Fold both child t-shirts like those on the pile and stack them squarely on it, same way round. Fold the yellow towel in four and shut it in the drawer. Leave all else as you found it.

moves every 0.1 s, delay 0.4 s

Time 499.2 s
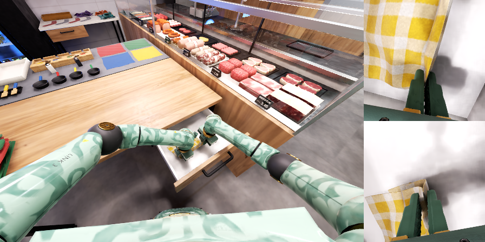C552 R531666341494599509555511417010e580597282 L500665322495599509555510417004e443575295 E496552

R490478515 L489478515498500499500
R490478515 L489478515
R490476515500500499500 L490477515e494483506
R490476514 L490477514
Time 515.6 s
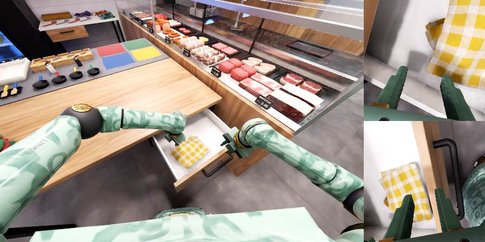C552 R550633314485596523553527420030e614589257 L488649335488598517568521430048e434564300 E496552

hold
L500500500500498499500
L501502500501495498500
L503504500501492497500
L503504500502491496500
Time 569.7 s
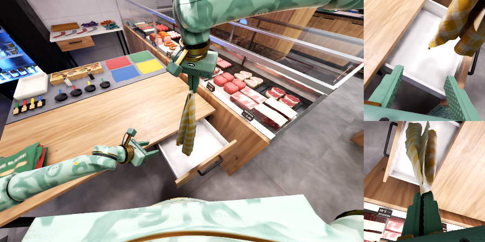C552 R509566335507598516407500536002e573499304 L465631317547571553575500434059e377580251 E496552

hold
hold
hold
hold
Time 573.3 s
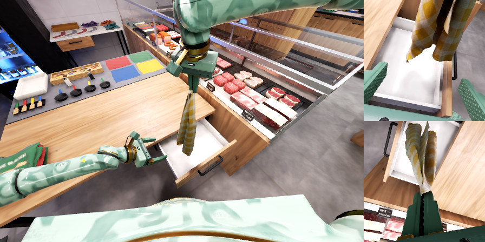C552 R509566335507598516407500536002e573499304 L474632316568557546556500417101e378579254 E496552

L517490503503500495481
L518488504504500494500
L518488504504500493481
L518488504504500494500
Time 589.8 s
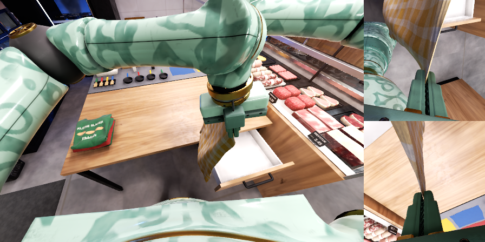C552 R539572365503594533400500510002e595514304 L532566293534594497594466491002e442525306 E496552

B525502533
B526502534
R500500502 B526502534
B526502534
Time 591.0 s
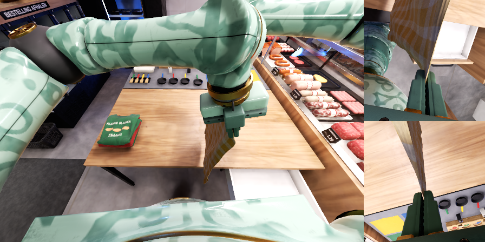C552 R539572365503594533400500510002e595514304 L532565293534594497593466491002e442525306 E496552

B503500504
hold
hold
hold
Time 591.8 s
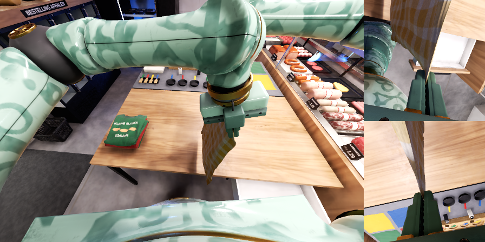C552 R539572365503594533400500510002e595514304 L532565293534594497593466491002e442525306 E496552

R500499499500500500500 L500500499
hold
hold
L499499499
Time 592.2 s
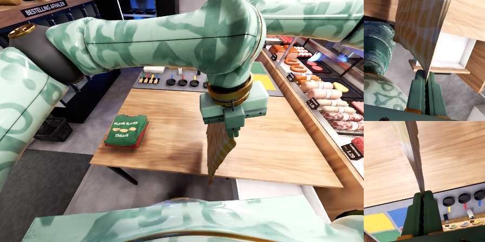C552 R539572365503594533400500510002e595514304 L532565293534594497593466491002e442525306 E496552

hold
hold
hold
hold
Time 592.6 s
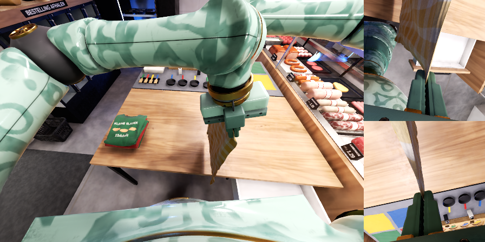C552 R539572365503594533400500510002e595514303 L532566293534594497593466491002e442525306 E496552

hold
hold
hold
hold
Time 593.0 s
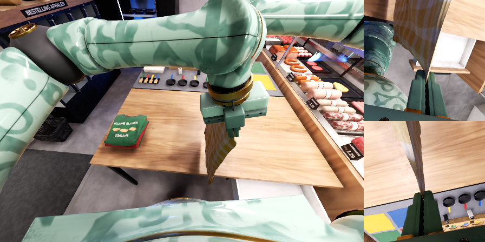C552 R539572365503594533400500510002e595514303 L532566293534594497593466491002e442525306 E496552

hold
hold
hold
hold
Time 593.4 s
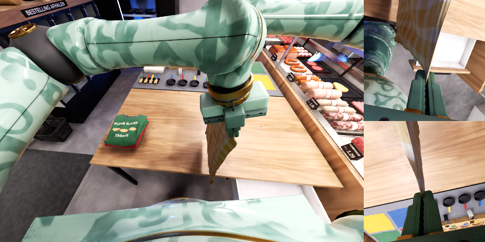C552 R539572365503594533400500510002e595514303 L532566293534594497593466491002e442525306 E496552

hold
hold
hold
hold
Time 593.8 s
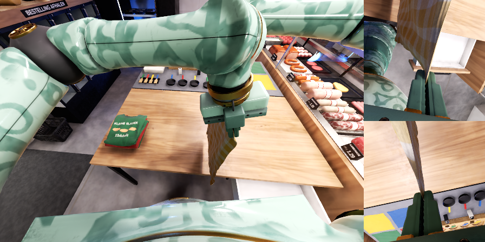C552 R539572365503594533400500510002e595514303 L532566293534594497593466491002e442525306 E496552

hold
hold
hold
R499503501 L499502499e499490498
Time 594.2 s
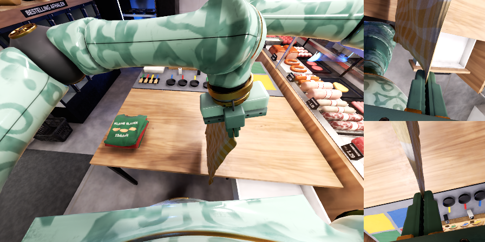C552 R539572365503594533400500510002e595514303 L532566293534594497593466491002e442525306 E496552

R499510501e501516503 L499509500e496481495
R500517500e503527504 L499516500e496482494
R501521501e503529504 L499520500e497489494
R500518501e502526504 L500518500e499493494
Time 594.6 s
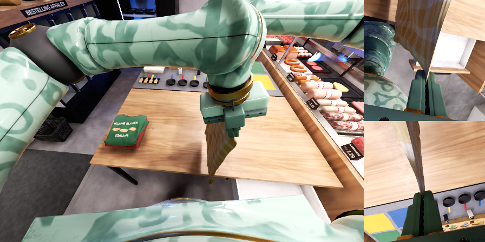C552 R539572365503594533400500510002e595514303 L532566293534594497593466491002e442525306 E496552

R500512500e502520503 L500511499e500493494
R500503499e501510501 Le500489494
hold
L499500499500499500500
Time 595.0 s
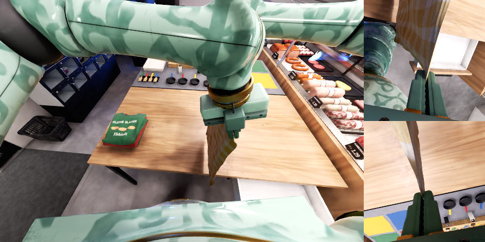C552 R539573364503594533400500510002e596518304 L532566292534594497594466491002e441512303 E496552

hold
hold
hold
hold
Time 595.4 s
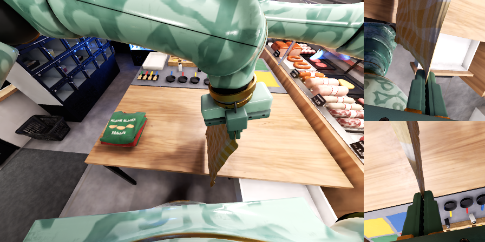C552 R539572363503594533400500510002e597519304 L532565291534594497594466491002e442505300 E496552

R496500501 L496501501
R491501503501500500500 L492502504
R485502505502500500500 L487505506499501501500
R482504505502499500500 L482508506
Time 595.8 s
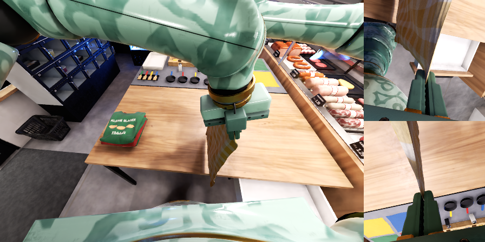C552 R539572363503594533400500510002e597519303 L532565291534594497594466491002e442505300 E496552

R481506504502499500500 L481510504499500501500
R480507502502500501500 L481510503499500502500
R481509501501500502500 L481511502
R482511501 L481512501
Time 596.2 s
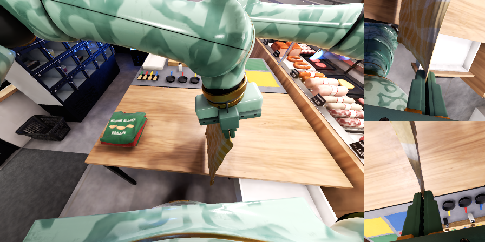C552 R535572365503594534400500510002e594519305 L529567292534594496594466491002e439507300 E496552

R482512501500500502500 L482511501499500501500
R482511501501500502500 L482511501
R481511501502500502500 L481510501499500502500
R481510502502500502500 L480509500498501503500
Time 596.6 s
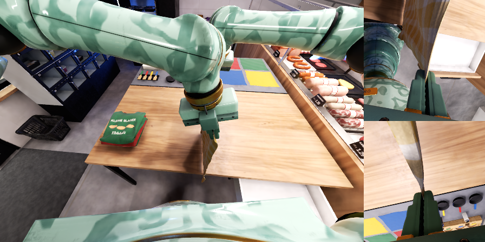C552 R527576366502593536400499509002e588521308 L521571294532595495594468491002e431510301 E496552

R480509502502500502500 L480509501498501503500
R480508501502500502500 L481509501499500503500
R480508501502500503500 L480509501499500503500
R481509501502500503500 L481509501499501503500
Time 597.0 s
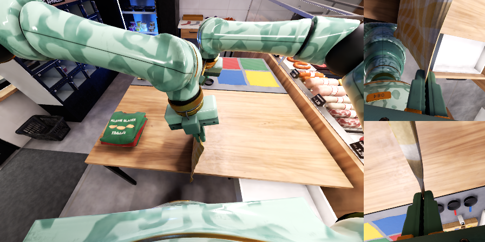C552 R519581367500593537401496509002e582524311 L512576295530595494595469491002e424513301 E496552

R481510501502499502500 L481510501498501503500
R481510502502500502500 L481511501
R481511502503500503500 L481511502499500503500
R481511501503500503500 L482512501498500504500
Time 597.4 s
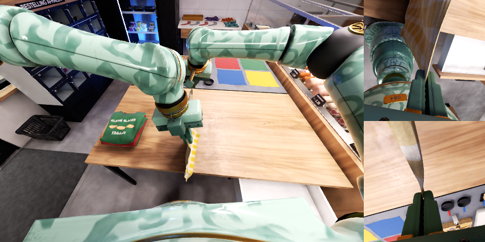C552 R510585368497592539401492510002e576527313 L503581296526596491596473491002e418515300 E496552

R483512501503500503500 L482513501498500503500
R483512501502500504500 L482512501499500503500
R483513501502500504500 L482513501499500504500
R483514501503500503500 L484514501499501503500
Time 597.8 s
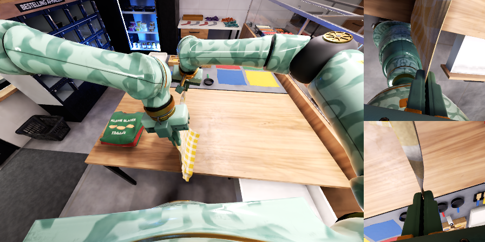C552 R501590368493590542401489509002e570530314 L495585297523597489597476491002e412518299 E496552

R484514501503500503500 L485515501498501503500
R485514501502500503500 L485515501498500503500
R486515501502501503500 L485516501499500504500
R487516500503501504500 L487517500499500504500
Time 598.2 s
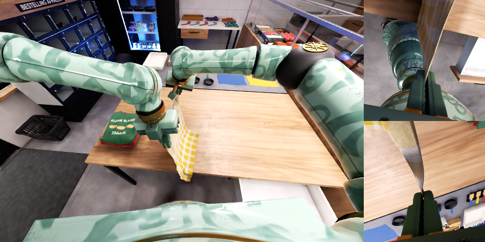C552 R494596369489589545402483509002e565535315 L487591297518597486598481491002e407521298 E496552

R488517501503500504500 L488517500499500504500
R488517501503500503500 L489517501499500504500
R489518500503501503500 L489518501499500504500e499512501
R490518500503501503500 L490519500499500504500
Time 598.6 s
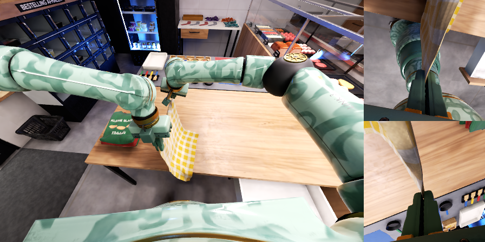C552 R487603370486587548403479509002e560540315 L480599298513598484598485491002e404524297 E496552

R491519501503500502500 L491519500499500504500
R492519500503500502500 L491519500499501504500
R493519500502501503500 L492520500500501504500
R494519500502501503500e493511498 L494519500500500504500
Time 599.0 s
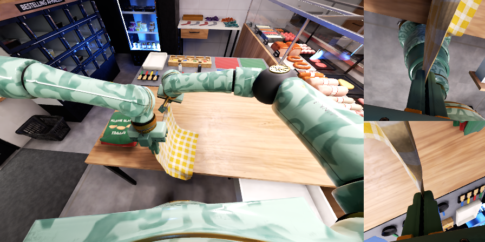C552 R481611370482584552404474509002e556547315 L475607299507598482599491491002e403529297 E496552

R495515500502500502500 L495515499499500503500
R497510500502500501500 L497511499499500502500
R499505500 L498505500
hold
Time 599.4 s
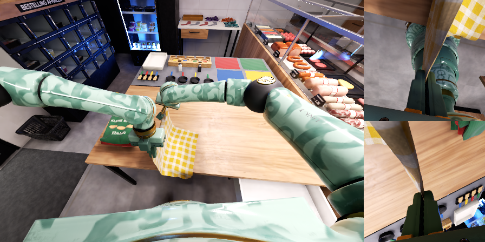C552 R477620371480581555405470509002e552554314 L471616299501598480599497490002e404534298 E496552

hold
hold
hold
hold
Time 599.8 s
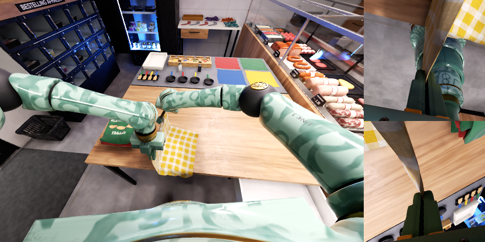C552 R476625371478579557406468509002e551556313 L469621299498598479600500490002e406537299 E496552

hold
hold
hold
hold
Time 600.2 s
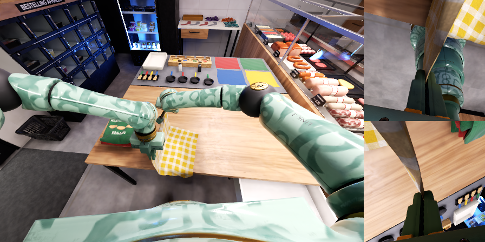C552 R476625371478579557406468508002e551556313 L469621299498598479600500490002e405537299 E496552

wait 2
R502493499499500500500 L503494499501500499500
R506486499498500499500 L506488499501500498500
R510479499498499498500 L510481499501500497500
R513474498497499497500 L513476499501500495500
R515472498496499497500 L515475499501500495500
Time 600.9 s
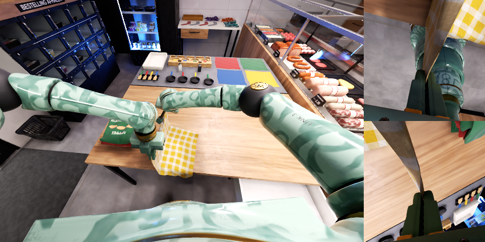C552 R476625371478579557406468508002e551556313 L469621299498598479600500491002e405537299 E496552

R515472498496499497500 L516476499501499495500
R516473498497499497500e514478502 L517475498501499495500
R517473498497500497500 L518475498501500495500
R518473498497500496500 L518477499501500496500
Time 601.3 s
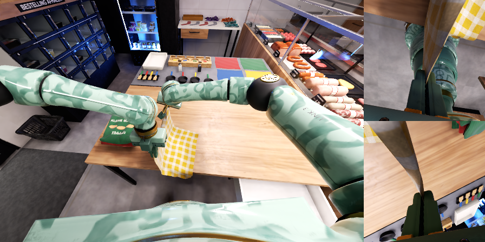C552 R480616370480582554405471509002e555550314 L473613299504598481599494490002e405532298 E496552

R518474498497500496500 L518478499502500496500
R519475498497500497500 L519477498502500496500
R520475497497499497500 L520478497501499497500
R521475497497499496500 L521478498502499497500
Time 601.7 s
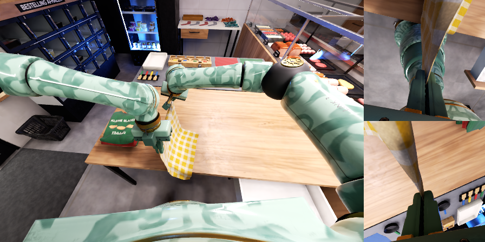C552 R487604370483585550403476509002e562541315 L481602298511598483599487491002e406527299 E496552

R522476498498500496500 L521479498502500497500
R522476498498500496500 L522479498502500496500
R522477497497500496500 L523480498502499496500
R523478497497500497500 L523480497501499496500
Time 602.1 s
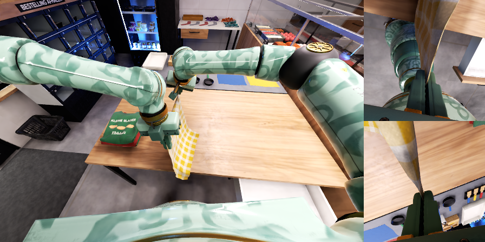C552 R496593369487588546402481509002e569534315 L489592298516598485598482491002e410521299 E496552

R524479498498500497500 L523481497501500497500
R524479497498500496500 L524481498502499497500
R524479497498500496500 L525481497502499496500
R525480497498500497500 L525482497502500496500
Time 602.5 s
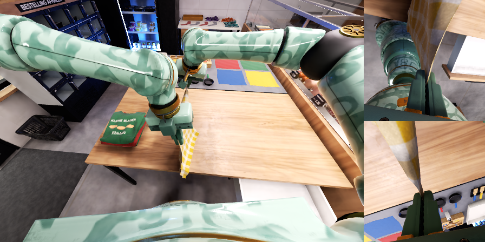C552 R506583368492590542401487509002e575526313 L499583297521597489597478491002e416516300 E496552

R526481497497500497500 L526483497502499497500
R527482497497500496500 L527483498502499497500
R526483497498500497500 L526484498502500497500
R521486497499500497500 L521488498502499497500
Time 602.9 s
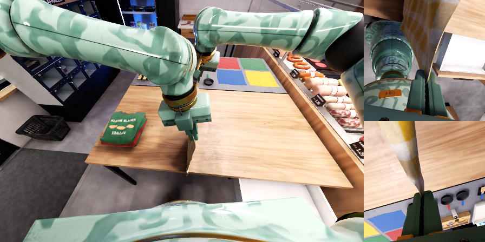C552 R516573367497592540401493509002e582521310 L510575296526596491596473491002e424511300 E496552

R515490498499500498500 L515491498
R507495499 L507495499
R502498500 L502498499500500499500
hold
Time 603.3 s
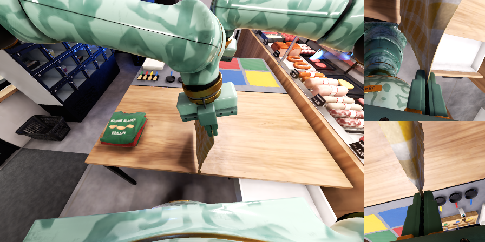C552 R528566366501593537400497509002e589517307 L521568295530595494595470491002e433507300 E496552

hold
hold
hold
L499500500
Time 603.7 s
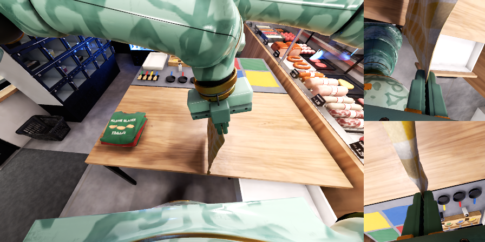C552 R532563366502593536400499509002e591515305 L526565294532595495594468492002e436505300 E496552

hold
R499499499500500499500
hold
hold
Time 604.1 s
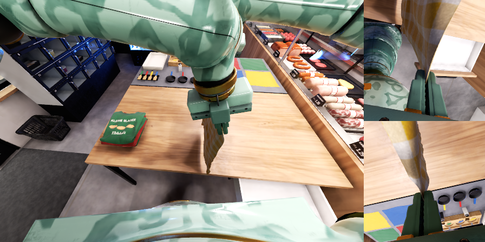C552 R532563366502593536400499509002e591515305 L526565294532595495594468492002e436505300 E496552

R500500500
hold
hold
hold
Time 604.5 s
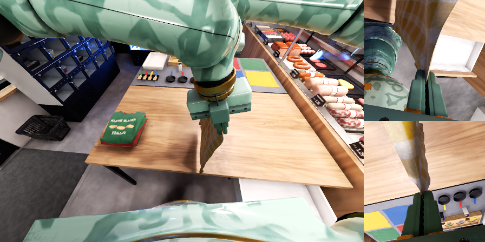C552 R532563366503593536400500509002e591515306 L525565294532595495594468492002e436505300 E496552

hold
hold
hold
hold
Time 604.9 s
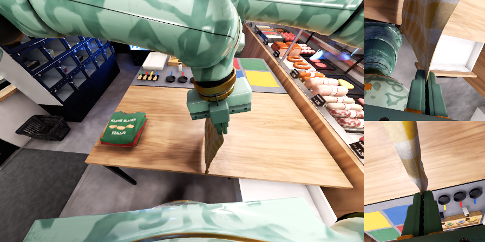C552 R532563366503593536400500509002e590515306 L525565294532595495594468492002e436505300 E496552

hold
hold
hold
hold
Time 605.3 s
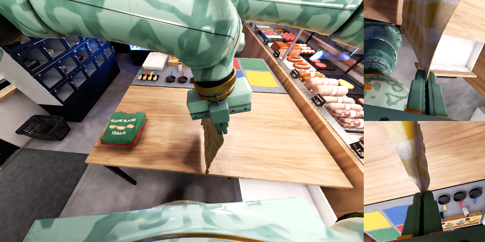C552 R532563366503593536400500509002e590515306 L525565294532595495594468492002e436505300 E496552

hold
hold
hold
hold
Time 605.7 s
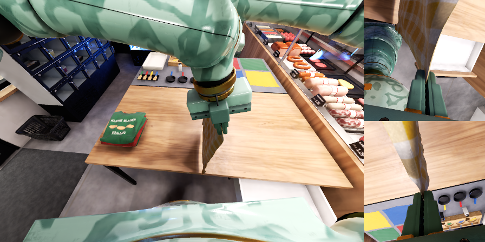C552 R532563366503593536400500509002e590515306 L525565294532595495594468492002e436505300 E496552

hold
hold
hold
hold
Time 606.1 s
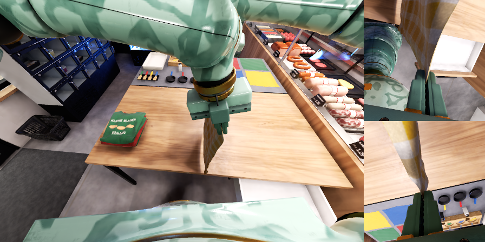C552 R532563366503593536400500509002e590515306 L525565294532595495594468492002e436505300 E496552

hold
hold
hold
hold
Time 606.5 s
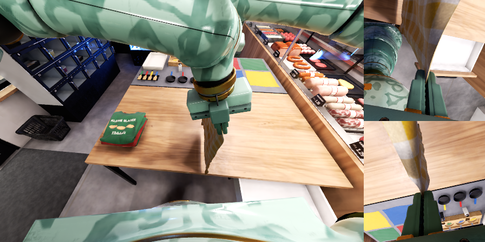C552 R532563366503593536400500509002e590515306 L525565294532595495594468492002e436505300 E496552

hold
hold
hold
hold
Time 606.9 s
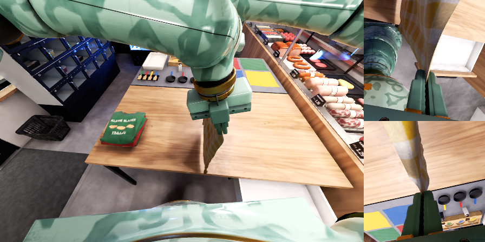C552 R532563366503593536400500509002e590515306 L525565294532595495594468492002e436505300 E496552

R498503498 L498502498
R495508498 L495505498
R490512498 L491509498
R486514499 L487511499e489510503
R484514500 L483512500500501500500
